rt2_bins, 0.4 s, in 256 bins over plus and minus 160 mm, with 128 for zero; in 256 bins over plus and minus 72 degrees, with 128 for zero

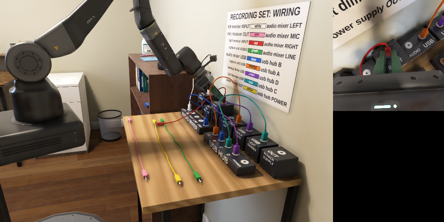R 719 -184 882, 47 -54 -70, -75 -66 0, 11. Base. Camera 20 -835 1153, 52 79 -34, 84 -55 0

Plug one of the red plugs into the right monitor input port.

0 128 128 128 128 128 128 202 128 128 128
